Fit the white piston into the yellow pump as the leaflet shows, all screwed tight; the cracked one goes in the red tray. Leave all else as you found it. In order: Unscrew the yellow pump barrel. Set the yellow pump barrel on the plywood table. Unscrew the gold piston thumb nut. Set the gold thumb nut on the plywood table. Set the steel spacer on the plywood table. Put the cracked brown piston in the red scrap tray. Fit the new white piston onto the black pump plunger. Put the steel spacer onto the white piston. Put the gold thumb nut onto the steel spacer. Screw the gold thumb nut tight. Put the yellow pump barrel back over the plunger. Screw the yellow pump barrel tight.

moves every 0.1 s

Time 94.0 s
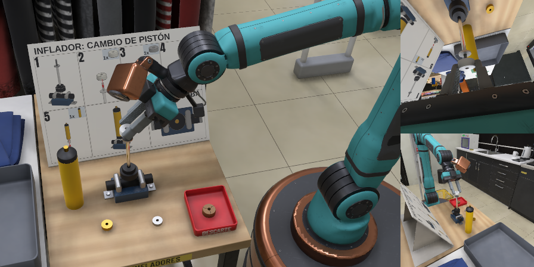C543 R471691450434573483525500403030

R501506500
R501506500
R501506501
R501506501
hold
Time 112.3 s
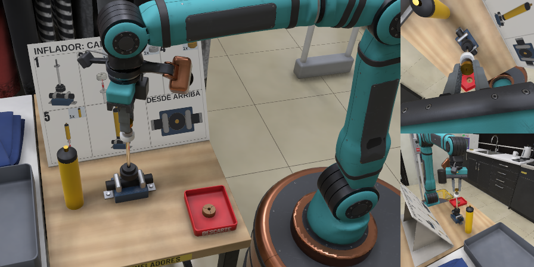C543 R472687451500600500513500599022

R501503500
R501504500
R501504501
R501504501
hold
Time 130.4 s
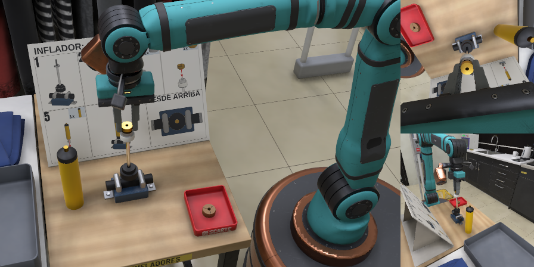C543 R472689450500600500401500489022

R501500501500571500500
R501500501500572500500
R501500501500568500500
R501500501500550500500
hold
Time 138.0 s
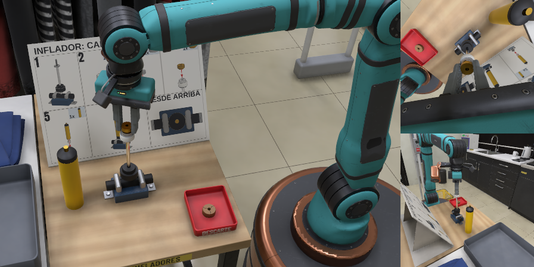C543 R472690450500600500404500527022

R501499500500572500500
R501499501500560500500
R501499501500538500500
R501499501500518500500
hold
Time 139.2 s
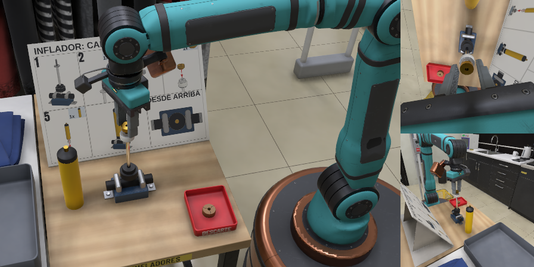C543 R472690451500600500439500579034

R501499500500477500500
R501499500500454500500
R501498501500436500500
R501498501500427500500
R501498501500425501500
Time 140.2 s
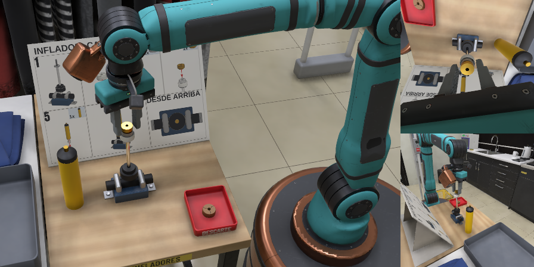C543 R472690450500600500424501435034

R501498501499425500500
R501498500499424500500
R501499500499424500500
R501499500499424501500
R501499501499425501500
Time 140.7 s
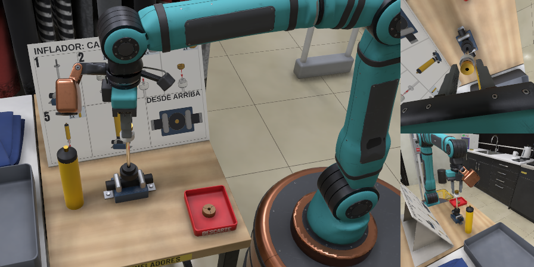C543 R472690450500600500518500402034

R501498501500425501500
R501498501500425500500
R501498501500424500500
R501499501500424500500
R501499501500424500500
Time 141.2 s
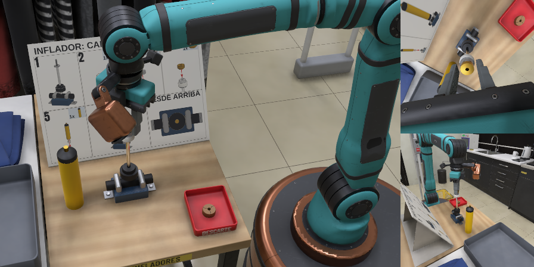C543 R472690451500600500594500466034

R501499500500424500500
R501499500500427500500
R501499500500441500500
R501499501500458500500
R501498501500477500500
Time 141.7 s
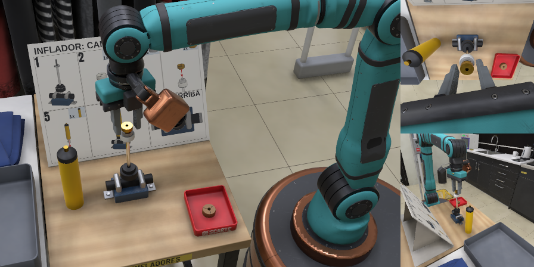C543 R472690450499600500585501553034

hold
hold
R501499500
hold
R501499500500500500466
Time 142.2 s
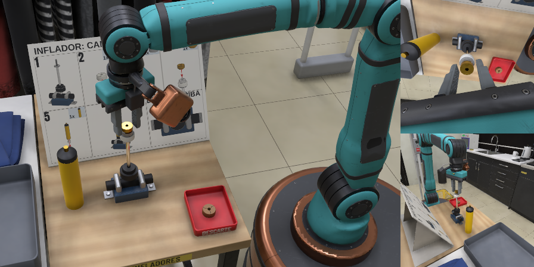C543 R472690450500600500579501561031

hold
hold
hold
R501499501500512500500
R501499501500534500500
R501499501500555499500
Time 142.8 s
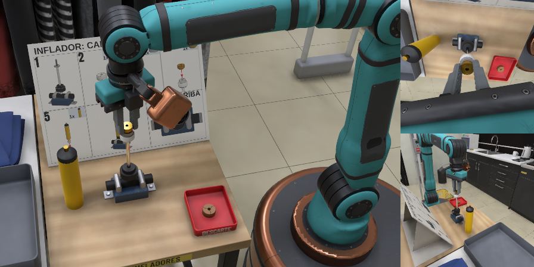C543 R472690450500600500586501552022

R501499501500568499500
R501499501500572499500
R501499501500574500500
R501499501500574500500
R501499501500575500500
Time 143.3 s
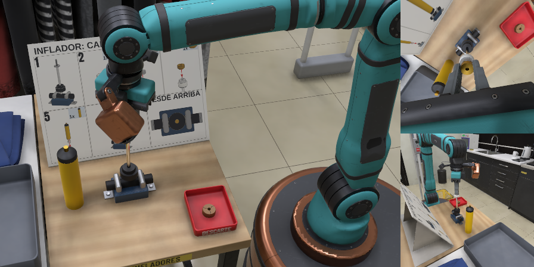C543 R472690450500600500591500459022

R501499501500574500500
R501499501500574500500
R501499501500574500500
R501499501500575500500
R501499501500575500500
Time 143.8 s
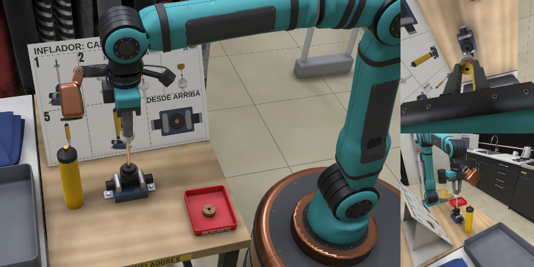C543 R472690450500600500512500401022

R501499501500575500500
R501499501500574500500
R501499501500574500500
R501499501500570500500
R501499501500562500500
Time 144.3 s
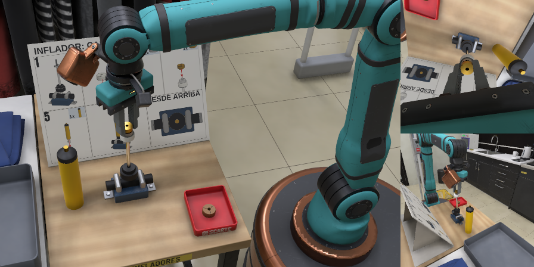C543 R472690450500600500422500438022

R501499501500550500500
R501499501500538500500
R501499501500526500500
R501499501500515500500
hold
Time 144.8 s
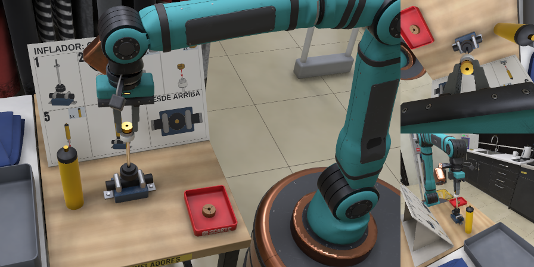C543 R472690450500600500401500484022

hold
hold
hold
R501499501500502500518
hold
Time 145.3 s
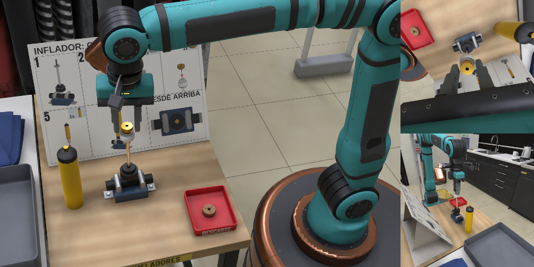C543 R472690451500600500401500486040

hold
hold
hold
hold
R501488500
R501477500500499500500
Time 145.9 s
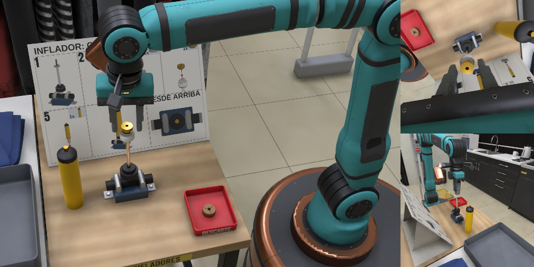C543 R472689451500600500401500487040

R501465500500494500500
R500459500500486500522
R498454499500475500500
R494450498500466500500
R485453495500459500500
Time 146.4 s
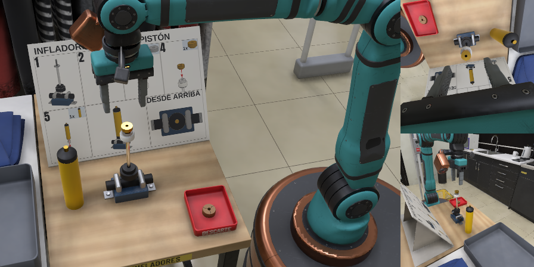C543 R471672450500600500408500461062

R476462493500455500500
R468481490499453500500
R464501488499452500500
R463518488499452500500
R465528488500453500500
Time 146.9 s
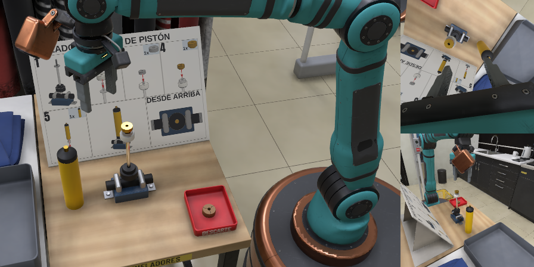C543 R458668446501600500450500413062

R467533489500453501500
R468536489500453501500
R469538490499455501500
R471537491499459500500
R476532493499468500500
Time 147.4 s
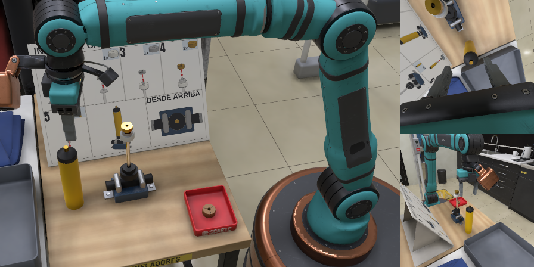C543 R445683441500600500510500400062

R481525494500476500500
R489515497500486501500
hold
R499501500
hold
hold
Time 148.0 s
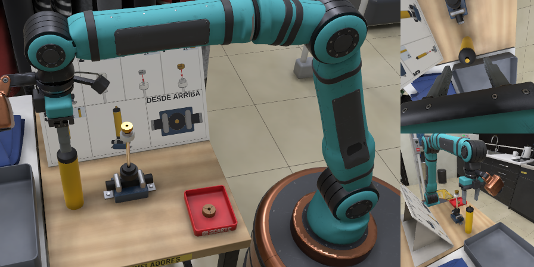C543 R441689440500600500526500404062

hold
R501509501
R501519501
R501530501
R501535501
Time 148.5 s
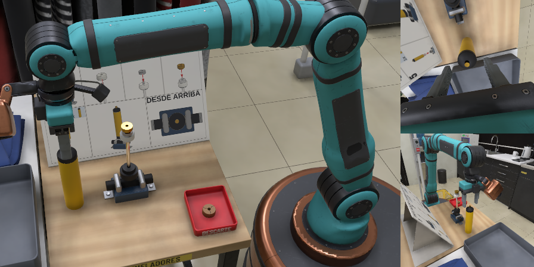C543 R441695440500600500526500403062

R501537501
R501537501
R501532501
R501526501
R502517501
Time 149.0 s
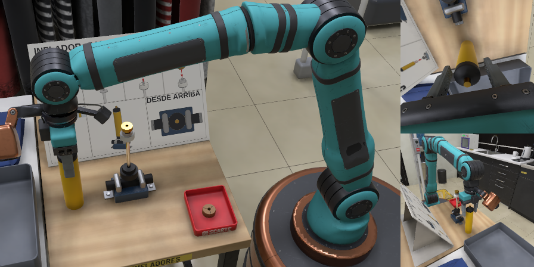C543 R441708440500600500526500403062

R501508501
hold
hold
R501498501500500500460
R501498501500500500460
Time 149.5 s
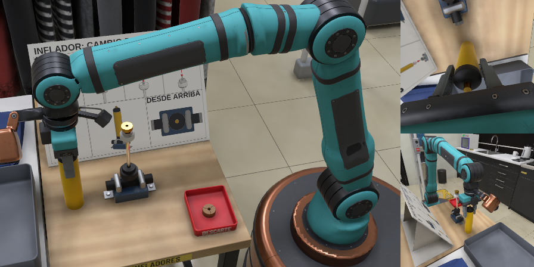C543 R441710440500600500526500403041

R501499501500500500460
R501499500500500500490
R501499500500500500490
R501499500500500500490
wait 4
R501486501499497500500
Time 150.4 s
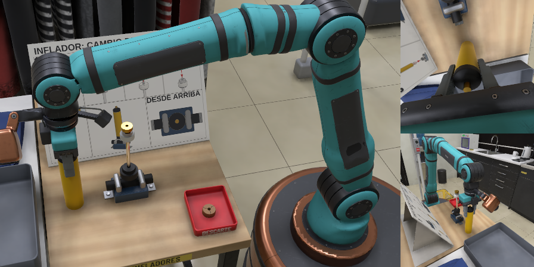C543 R441710440500600500526500403041

R501471501499491500500
R501452501500480500500
R501440501500468500500
R501435501500459500500
R501435501500453500500
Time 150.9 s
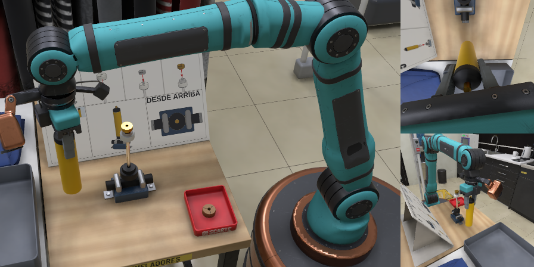C543 R441693440500600500553500415041

R502437501500451500500
R503439501500451500500
R504441502500451500500
R506443503500451500500
R509445504500451500500
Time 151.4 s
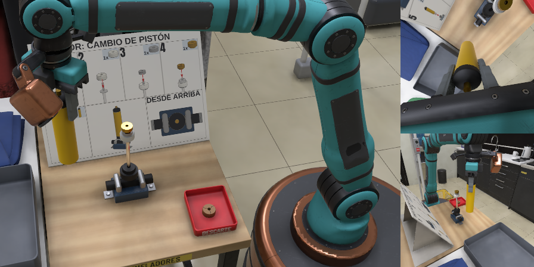C543 R442670440499600500594501467041

R512446505500451499500
R517447506500451499500
R523450508501451500500
R533457511501451500500
R542467515501451500500
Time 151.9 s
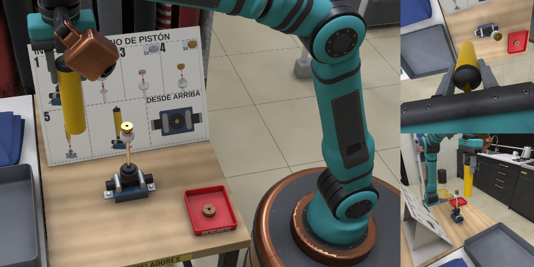C543 R449650442500600500594500534041

R551481518500451500500
R556494520500452500500
R553509518500455500500
R546521515500461500500
R530529510500473499500
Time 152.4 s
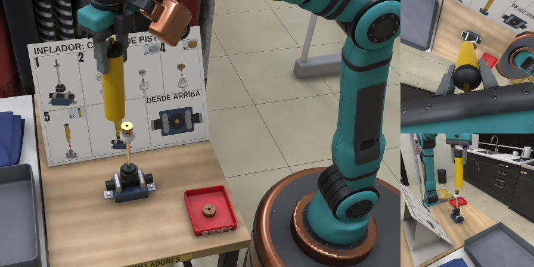C543 R469648449499600500555501583041

R516531506500484499500
R506528502
R502525501
R502516500
hold
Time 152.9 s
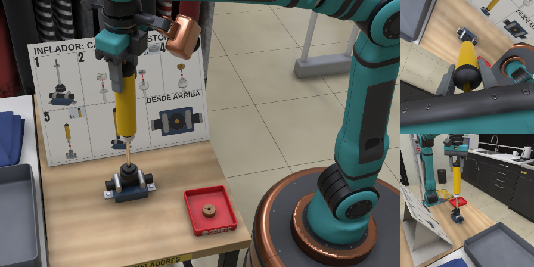C543 R472660450500600500543500590041

hold
hold
R501499501
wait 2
R501501501
R500502501
R500504501
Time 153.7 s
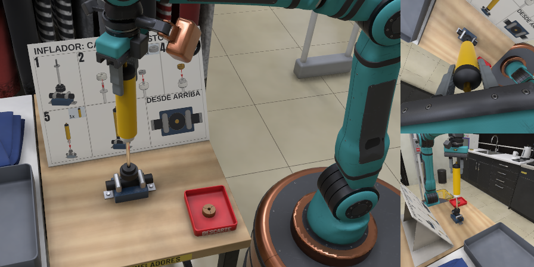C543 R472661450500600500543500590041

R500505500
R501505500
R501504500
hold
hold
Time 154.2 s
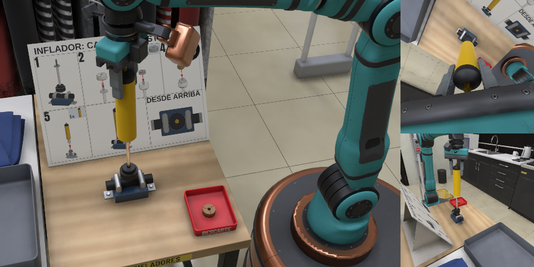C543 R472663450500600500543500590041

hold
hold
R502512501
R502527501
R501543501
R501551500
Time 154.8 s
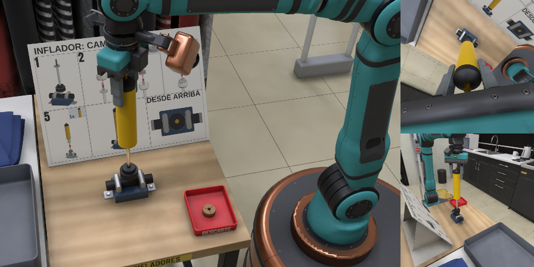C543 R472670450500600500543500590041

R501548500
R501541500
R501528501
R501519501
R501513501
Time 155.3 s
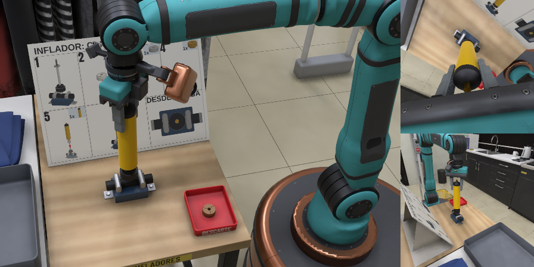C543 R472686450500600500543500590041

R501511500
hold
R501504500
hold
hold
R501500501500523500500
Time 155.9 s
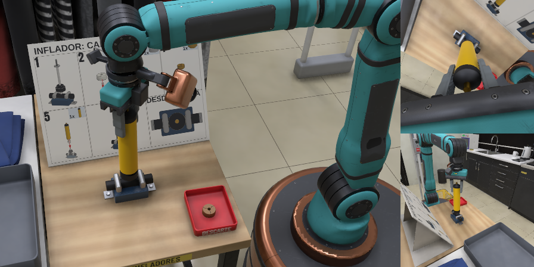C543 R472689450500600500543500590041

R501500501500545500500
R501500501500565500500
R501500501500572500500
R501500501500574500500
R501500501500574500500
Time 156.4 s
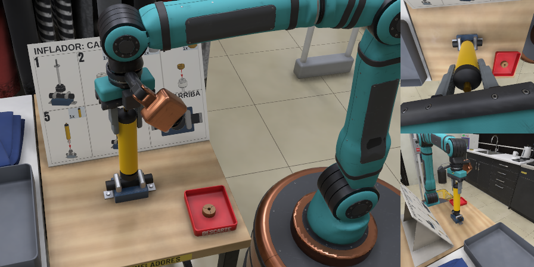C543 R472689450500600500593500536041

R501500501500574500500
R501500501500574500500
R501500500500575500500
R501500500500575500500
R501500500500575500500
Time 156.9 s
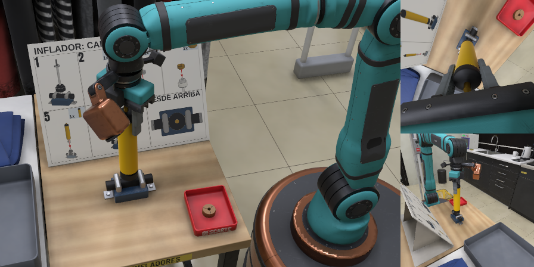C543 R472689450500600500579500439041

R501500501500574500500
R501500501500574500500
R501500501499575500500
R501500501499575500500
R501500500499575500500
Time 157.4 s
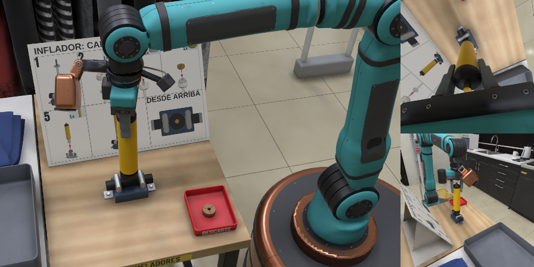C543 R472689450500600500490500401041

R501500500499574500500
R501500500499574500500
R501500501499575500500
R501500501499575500500
R501500501499575500500
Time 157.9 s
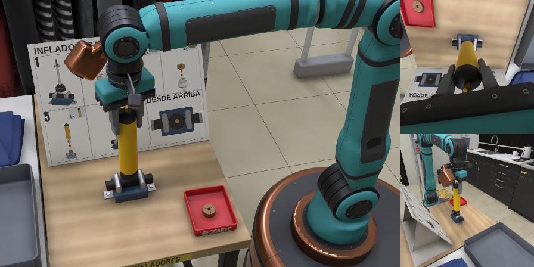C543 R472689450500600500410500456041

R501500501499574500500
R501500501499574500500
R501500501500571500500
R501500501500552500500
R501500501500530500500
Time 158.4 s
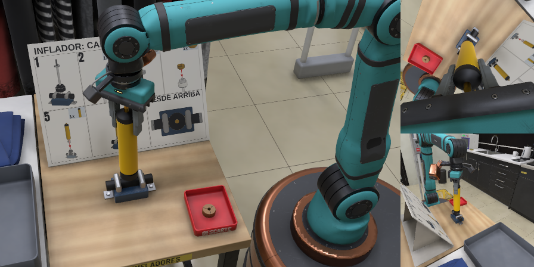C543 R472689450500600500413500549041

hold
hold
hold
hold
R501499501
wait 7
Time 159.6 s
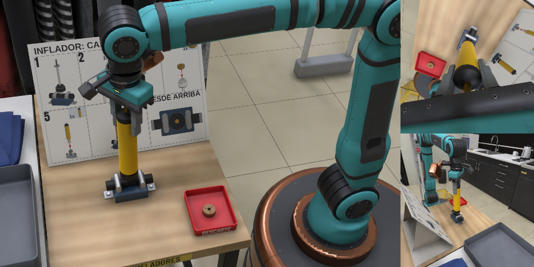C543 R472689450500600500418500558041

R501499501500500500511
hold
hold
hold
R501498500500495500500
R501499500500475501500
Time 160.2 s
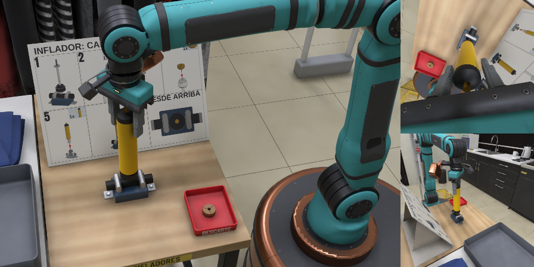C543 R472689450500600500417500556052

R501499500500453501500
R501500501500435501500
R501499501500427500500
R501499501500425500500
R501499500500424500500
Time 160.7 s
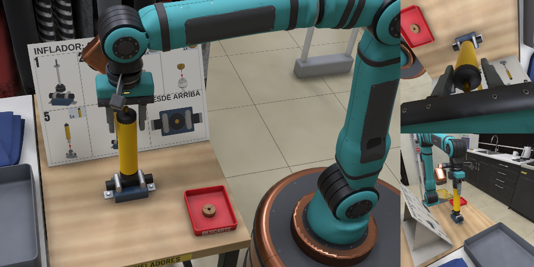C543 R472689451500600500404500471052

R501499500500424500500
R501499500500424501500
R501498501499425501500
R501498501499425501500
R501498501500425500500
